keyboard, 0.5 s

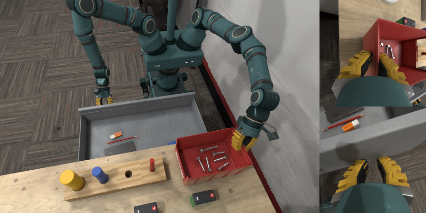R -294 842 574, 4 73 -68, -100 0 -6, 22. L 317 635 260, -26 79 -55, -94 -34 -4, 2. Camera 1635, 2 82 57, 100 -2 0

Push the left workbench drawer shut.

R> d8 f1 s40 k4 x2 L> r1 z84
